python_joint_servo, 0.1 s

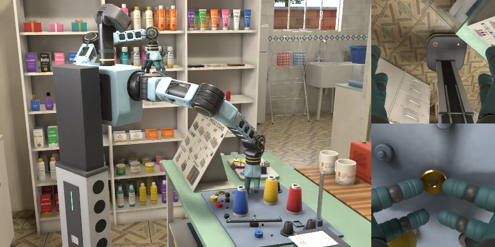R joints 88 97 -126 92 89 -51 -32, 295 -562 15, 0 0 -100, 89 45 0, 16, tips 19 -16 109, 19 16 109, -19 12 107, -19 -12 107. L joints 128 34 -107 89 -59 97 -38, 472 146 417, 0 0 -100, 0 -100 0, 112, tips 19 66 131, 19 -66 131, -19 -66 131, -19 66 131. Torso joints 735. Base. Camera -1008 -1306 672, 75 62 -24, 64 -77 -1
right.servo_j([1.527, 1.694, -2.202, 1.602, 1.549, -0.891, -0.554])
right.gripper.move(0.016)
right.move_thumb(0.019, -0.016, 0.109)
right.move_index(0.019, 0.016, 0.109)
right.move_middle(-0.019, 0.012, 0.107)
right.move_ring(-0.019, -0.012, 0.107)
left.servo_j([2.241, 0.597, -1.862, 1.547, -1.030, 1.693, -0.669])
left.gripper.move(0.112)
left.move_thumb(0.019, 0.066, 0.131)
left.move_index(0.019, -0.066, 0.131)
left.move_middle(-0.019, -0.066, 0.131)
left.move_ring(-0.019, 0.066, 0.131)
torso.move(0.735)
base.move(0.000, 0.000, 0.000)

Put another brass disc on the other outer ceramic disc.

right.servo_j([1.557, 1.675, -2.124, 1.676, 1.503, -1.003, -0.352])
right.gripper.move(0.001)
right.move_thumb(0.019, -0.012, 0.107)
right.move_index(0.019, 0.010, 0.106)
right.move_middle(-0.019, 0.011, 0.106)
right.move_ring(-0.019, -0.011, 0.106)
left.servo_j([2.240, 0.598, -1.862, 1.545, -1.031, 1.693, -0.671])
